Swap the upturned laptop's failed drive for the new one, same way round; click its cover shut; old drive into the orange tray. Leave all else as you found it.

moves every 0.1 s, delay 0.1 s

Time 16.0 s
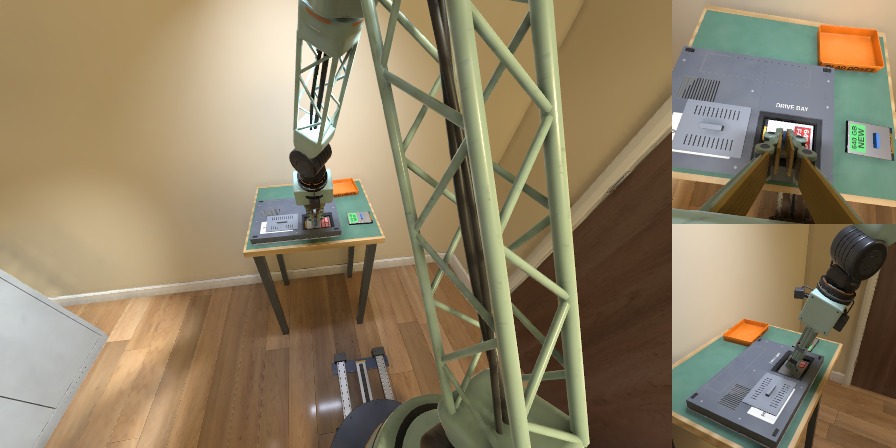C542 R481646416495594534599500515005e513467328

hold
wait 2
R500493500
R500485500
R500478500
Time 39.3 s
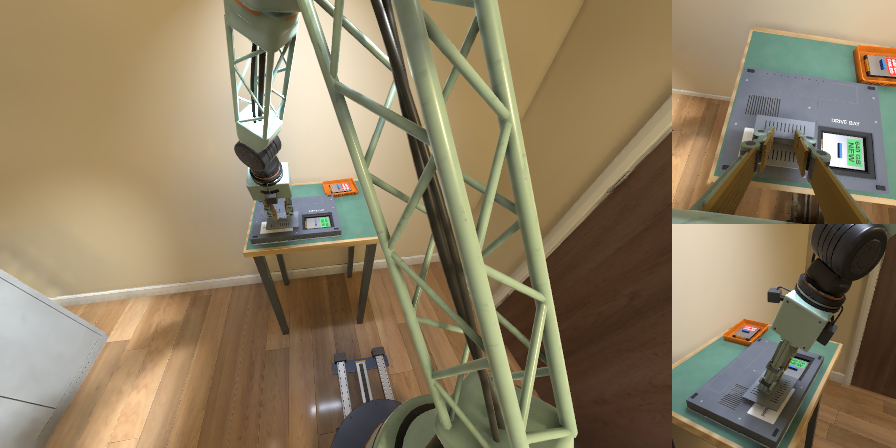C542 R450637413495593536599500515038e498468321

R549498506
R553501506
R551503506
R545502505
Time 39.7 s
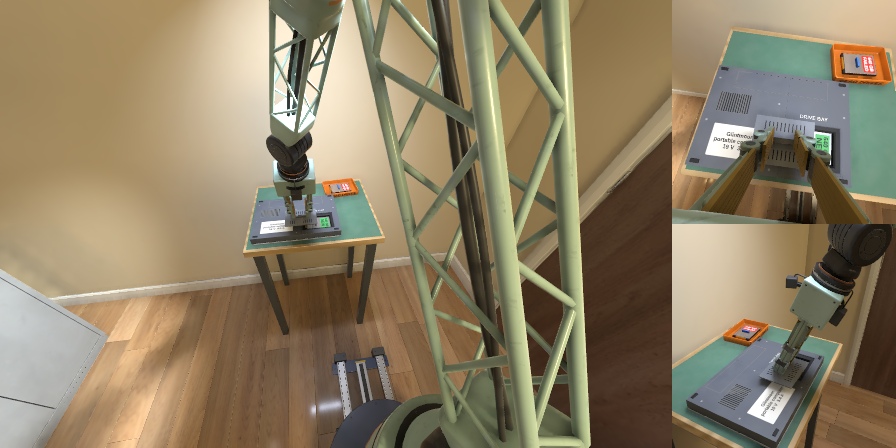C542 R470636415493593536599501515038e509464321

R533501504
R522500503
R510500502
hold
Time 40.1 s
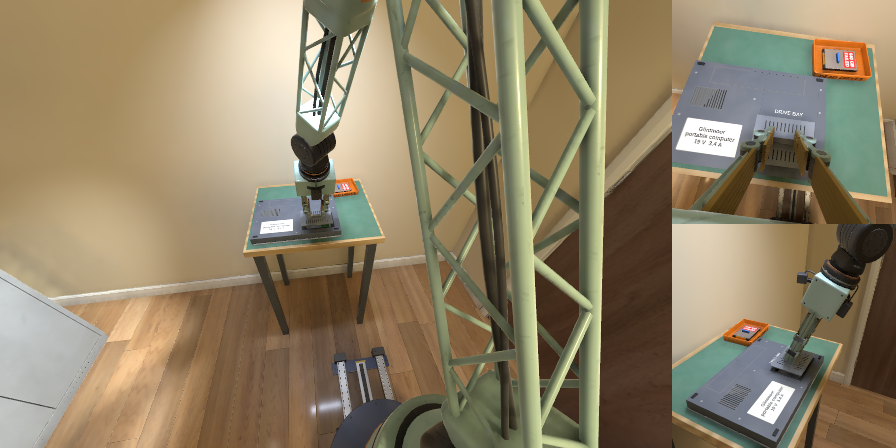C542 R482637417494593536599501515038e517463323

hold
R500499500
R500500500
R500505500
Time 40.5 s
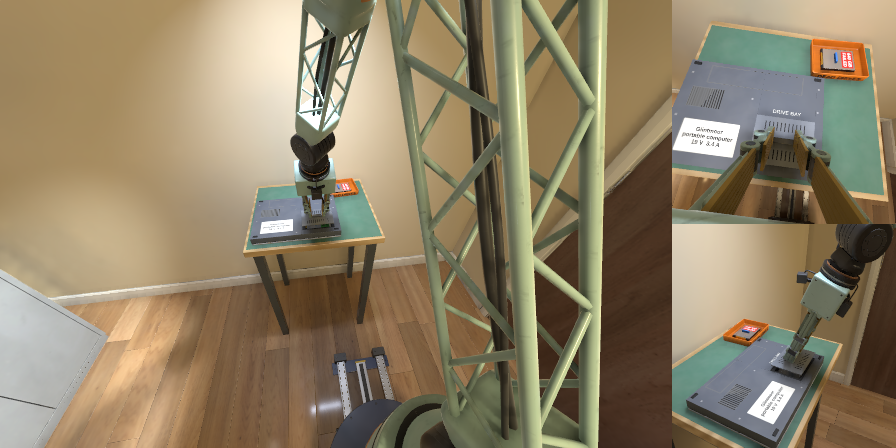C542 R482637417495593536599500515038e517463323

R500510500
R500510501
R500507500
R500506500
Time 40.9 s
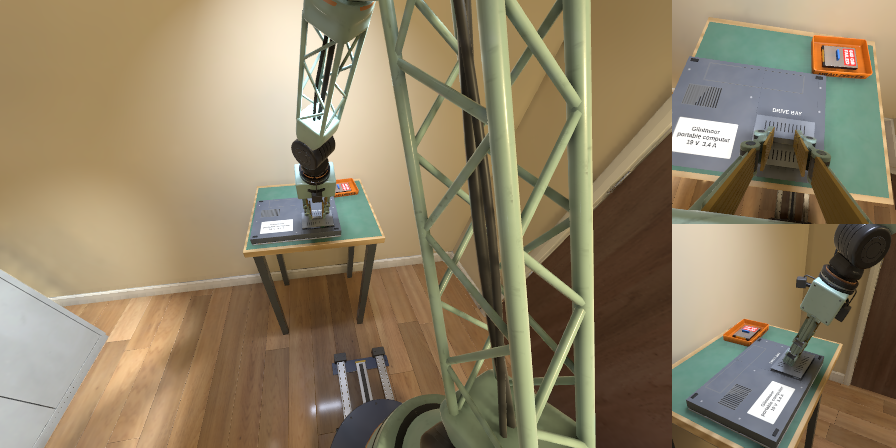C542 R482640417495593536599500515038e516464325

R500507500
R500506500
R500506500
R500508500
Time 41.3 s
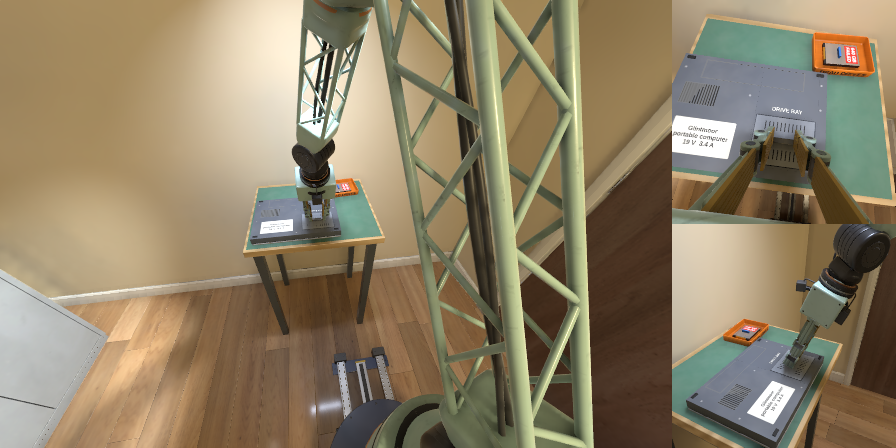C542 R482642417495593536599500515038e515465326

R500510500
R500512500
R500514500
R499514500
